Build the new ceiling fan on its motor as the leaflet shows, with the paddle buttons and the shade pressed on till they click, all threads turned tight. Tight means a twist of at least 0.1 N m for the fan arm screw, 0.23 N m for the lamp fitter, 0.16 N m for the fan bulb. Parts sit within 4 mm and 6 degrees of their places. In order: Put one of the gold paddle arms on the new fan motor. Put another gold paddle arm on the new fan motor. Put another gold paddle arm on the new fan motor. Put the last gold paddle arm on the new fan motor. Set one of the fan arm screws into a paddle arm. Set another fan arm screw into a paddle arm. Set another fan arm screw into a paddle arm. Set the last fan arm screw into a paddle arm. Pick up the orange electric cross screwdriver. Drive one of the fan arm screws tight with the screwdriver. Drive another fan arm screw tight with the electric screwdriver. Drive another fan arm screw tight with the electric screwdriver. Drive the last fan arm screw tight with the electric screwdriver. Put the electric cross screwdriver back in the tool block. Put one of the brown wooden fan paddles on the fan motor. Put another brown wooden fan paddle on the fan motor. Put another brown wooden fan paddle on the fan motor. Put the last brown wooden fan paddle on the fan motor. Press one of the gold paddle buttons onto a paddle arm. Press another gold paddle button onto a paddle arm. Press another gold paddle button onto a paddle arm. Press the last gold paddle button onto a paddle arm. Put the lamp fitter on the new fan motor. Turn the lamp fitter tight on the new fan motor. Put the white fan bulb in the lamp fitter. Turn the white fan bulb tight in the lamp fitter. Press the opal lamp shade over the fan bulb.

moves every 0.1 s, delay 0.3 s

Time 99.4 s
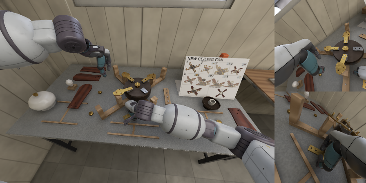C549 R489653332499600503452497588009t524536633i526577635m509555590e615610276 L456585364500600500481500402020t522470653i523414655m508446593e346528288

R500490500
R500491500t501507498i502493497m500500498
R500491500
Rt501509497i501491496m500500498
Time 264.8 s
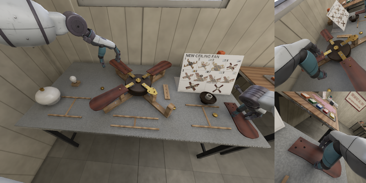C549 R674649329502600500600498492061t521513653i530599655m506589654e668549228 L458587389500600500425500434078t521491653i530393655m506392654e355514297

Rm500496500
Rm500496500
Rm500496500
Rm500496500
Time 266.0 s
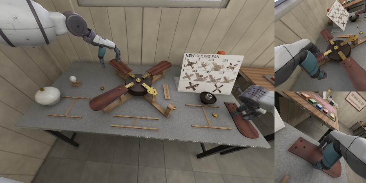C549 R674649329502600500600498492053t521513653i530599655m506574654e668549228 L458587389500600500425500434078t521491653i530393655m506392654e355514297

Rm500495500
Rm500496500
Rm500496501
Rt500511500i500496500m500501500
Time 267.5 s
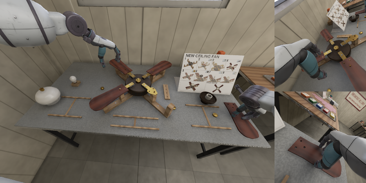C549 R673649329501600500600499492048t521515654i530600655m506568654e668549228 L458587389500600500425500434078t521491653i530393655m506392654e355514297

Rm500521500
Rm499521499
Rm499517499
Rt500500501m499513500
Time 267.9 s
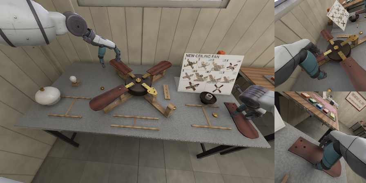C549 R673649329501600500600499492072t521510653i530606655m506598654e668549228 L458587389500600500425500434078t521491653i530393655m506392654e355514297

Rm500496501
R500497500t500502500m500499501
R500491500t501507500i500497500m501497501
R500486500t501509500i500495500m500499500
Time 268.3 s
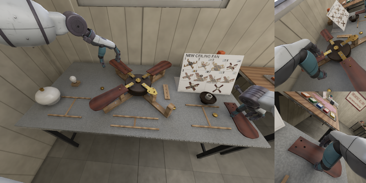C549 R673649329501600500600499492083t521509653i530606655m505617653e668549228 L458587389500600500425500434078t521491653i530393655m506392654e355514296

R500483500t500508500i500495500m500497500
R500483499t499495500i500503500m500493500
R500484500
R500489500t500493500
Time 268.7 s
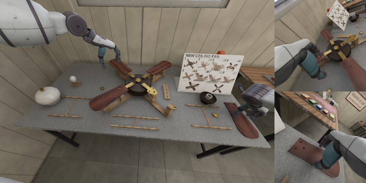C549 R673645329501600500600499492071t522516653i530603655m506613654e668548227 L458587389500600500425500434078t521491653i530393655m506392654e355514296

Ri500501500
hold
hold
hold
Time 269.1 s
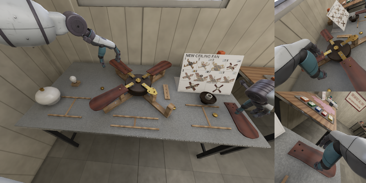C549 R673639329501600500600499492076t521510653i530606655m506607654e669546225 L458587389500600500425500434078t521491653i530393655m506392654e355514297

hold
R500510500
R500519501499499500500
R500522500
R500518501e499501505
R500514500
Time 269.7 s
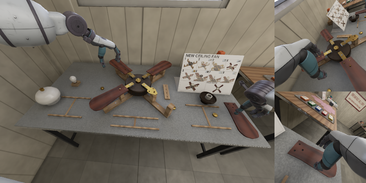C549 R673642329501600499600499492076t521510653i530606655m506607654e669547225 L458586389500600500425500434078t521491653i530393655m506392654e355514297

R499509500
hold
R500503500
Rt500499500
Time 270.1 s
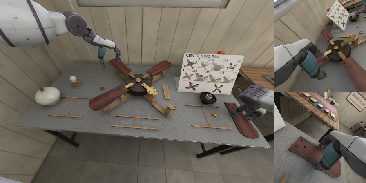C549 R673649329501600499600499493076t521510653i530606655m506607654e668548228 L458587389500600500425500434078t521491653i530393655m506392654e355514296

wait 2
Rt500503500i500497500m500497501
Rt500505500i500496500m500495501
Ri500496500m500495500
Rt500505500i500495500m500495500
Rt500505500i500495500m500499500
Ri500495500
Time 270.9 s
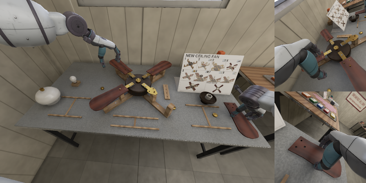C549 R673649329501600499600499493074t521511653i530604655m506606655e668549228 L458587389500600500425500434078t521491653i530393655m506392654e355514297

Rt500505500i500495500
Rt500505500i500499500
hold
Rt501505500i500497500m500498500
Rt501518499i500488499m500494499
Rt502530495i500480497m500489498
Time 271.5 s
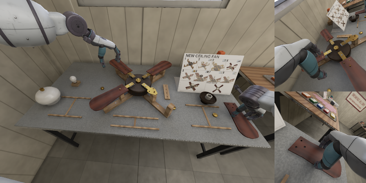C549 R673649329501600499600499493068t521514653i530600655m506606655e668549228 L458587389500600500425500434078t521491653i530393655m506392654e355514297

Rt503535494i500477496m500488498
hold
hold
hold
hold
R500503500
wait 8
R500502500
hold
hold
hold
hold
hold
hold
hold
R500499500
R499495500
R498484500
R494474501500499500500
R480466503500496500500
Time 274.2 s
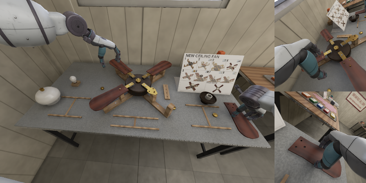C549 R673649329501600499600499493068t522515654i530600655m506606655e668549228 L458587389500600500425500434078t521491653i530393655m506392654e355514296

R464464505500493500500
R452466506500492500500e500492504
R446471507500491500500e498493512
R441477508499490500500e497495518
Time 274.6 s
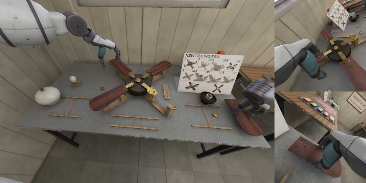C549 R667637330501600499600499497068t522515654i530600655m506606655e668546226 L458587389500600500425500434078t521491653i530393655m506392654e355514297

R439483508499490500500
R437487509500489501500
R437489509499489501500e493501529
R437489509499489501500e491499533
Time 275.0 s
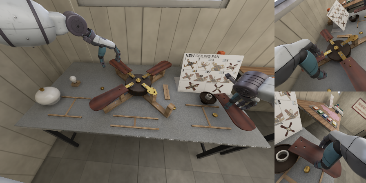C549 R644625333502600500599498511068t522515654i530600655m506606655e668544229 L458587389500600500425500434078t521491653i530393655m506392654e355514297

R436489508500489500500e488499537
R436490508500489500500e486501539
R437489508499489501500e483501541
R438489509499490501500e481501542
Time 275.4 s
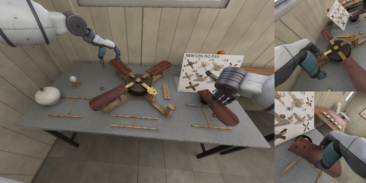C549 R617620336502600500596498527068t522515654i530600655m506606655e665544242 L458587389500600500425500434078t521491653i530393655m506392654e355514297

R437489509500489501500e478500543
R437490508500489501500e475499544
R437489508500489501500e471500545
R437490508500489501500e469494545
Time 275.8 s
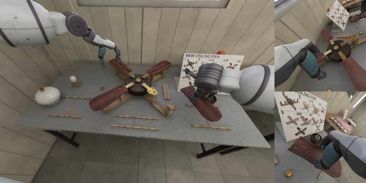C549 R590616339502600500591498541068t522515654i530600655m506606655e658545259 L458587389500600500425500434078t521491653i530393655m506392654e355514297

R437491508500489501500e464479547
R441495507500490500500e463469545
R448499507500491500500e466481537
R462503505499493501500e476495524
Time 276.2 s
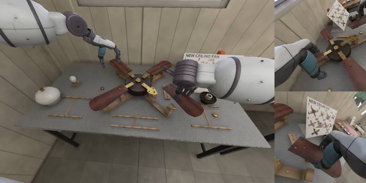C549 R563611342501600501583498556068t522515654i530600655m506606655e646543278 L458587389500600500425500434078t521491653i530393655m506392654e355514296

R476504503499496501500e484501515
R490503501500498501500
hold
hold
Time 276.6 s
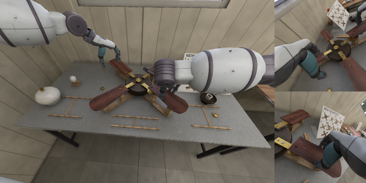C549 R544611345502600500576499565068t522515654i530600655m506606655e631536294 L458587389500600500425500434078t521491653i530393655m506392654e356514296

hold
hold
R499505499
R498510498500500499500
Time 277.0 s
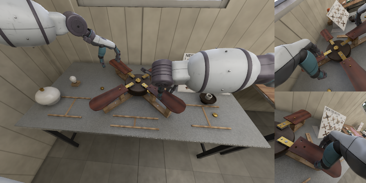C549 R542612345501600501575499566068t522515654i530600655m506606655e629536296 L458587389500600500425500434078t521491653i530393655m506392654e355514297

R499511498
R500510499
R500510499
R500509500
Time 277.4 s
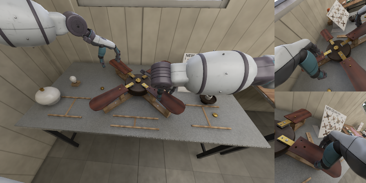C549 R542615344502600501575498566068t522515654i530600655m506606655e629537296 L458587389500600500425500434078t521491653i530393655m506392654e355514297

R500506500
R500502500
hold
hold
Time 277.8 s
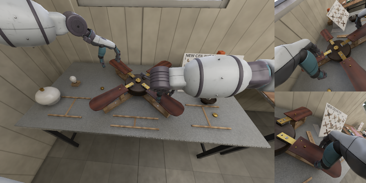C549 R542619344502600501575498566068t522515654i530600655m506606655e628540297 L458587389500600500425500434078t521491653i530393655m506392654e355514297

R500500500t502533494i499478496m500488498
Rt501525496i499485498m500491499
Rt500508500i500498500m500497500
Rt500495500i500507500m500501500
Rt500493500i500508500m500501500
Rt500492500i500508500m500501500
Rt500494499i500503500
Rt500498500
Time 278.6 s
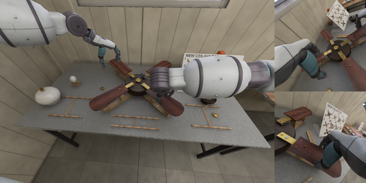C549 R542619344502600501575498566069t522515654i530601655m506606655e628541297 L458587389500600500425500434078t521491653i530393655m506392654e355514297

R500499500t500501500i500499500
R500492500e500493500
R503485499e502488498
R513482497500501500500e511488490
